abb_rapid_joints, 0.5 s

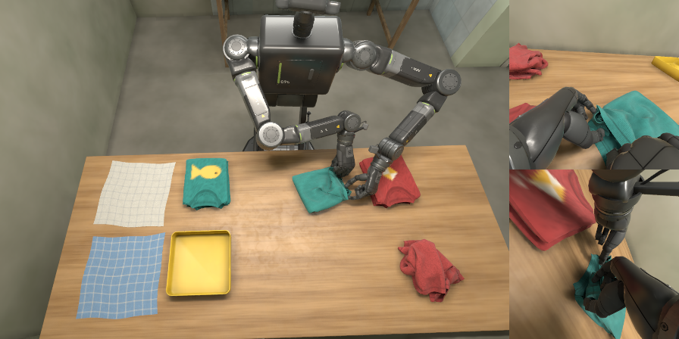R joints 69 -19 -95 88 26 -104 72, 346 193 33, 14 -31 -94, 92 40 0, 21, tips 15 22 124, 15 72 126, 6 44 74, -10 40 66, -21 39 59. L joints 43 76 -68 117 43 -18 86, 440 233 39, 10 -68 -72, -99 -15 0, 21, tips 15 -22 124, 15 -72 125, 7 -43 74, -10 -40 66, -21 -39 60. Torso joints 268. Base. Camera 836 -125 1074, -42 -2 -91, -3 100 -1
T_ROB_R: MoveAbsJ [69.0,-18.9,-95.3,88.2,26.5,-103.6,71.7], vmax, fine, tool0;
T_ROB_R: g_MoveTo 20.5;
T_ROB_R: Set_thumb [14.9,22.1,124.3];
T_ROB_R: Set_index [15.3,71.6,125.6];
T_ROB_R: Set_middle [6.1,43.7,74.1];
T_ROB_R: Set_ring [-9.8,39.8,66.3];
T_ROB_R: Set_little [-21.3,39.0,59.4];
T_ROB_L: MoveAbsJ [43.1,76.3,-68.4,117.3,42.7,-18.1,85.9], vmax, fine, tool0;
T_ROB_L: g_MoveTo 20.6;
T_ROB_L: Set_thumb [14.5,-22.1,124.1];
T_ROB_L: Set_index [14.8,-72.0,125.3];
T_ROB_L: Set_middle [6.6,-43.4,74.0];
T_ROB_L: Set_ring [-10.0,-40.1,66.4];
T_ROB_L: Set_little [-21.1,-39.3,59.7];
Set_torso [267.9];
Set_base [0.0,0.0,0.0];

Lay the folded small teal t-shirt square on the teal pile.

T_ROB_R: MoveAbsJ [68.3,-20.1,-93.3,87.2,26.5,-102.0,72.3], vmax, fine, tool0;
T_ROB_R: g_MoveTo 24.5;
T_ROB_R: Set_thumb [14.8,18.8,124.3];
T_ROB_R: Set_index [15.3,73.6,125.6];
T_ROB_R: Set_middle [5.7,43.5,73.4];
T_ROB_R: Set_ring [-9.8,39.9,65.7];
T_ROB_R: Set_little [-20.8,39.1,59.1];
T_ROB_L: MoveAbsJ [45.5,80.0,-69.8,118.8,47.2,-18.9,81.4], vmax, fine, tool0;
T_ROB_L: g_MoveTo 24.2;
T_ROB_L: Set_thumb [14.5,-20.1,124.1];
T_ROB_L: Set_index [14.8,-74.0,125.3];
T_ROB_L: Set_ring [-10.1,-40.4,65.7];
T_ROB_L: Set_little [-21.7,-39.1,59.0];
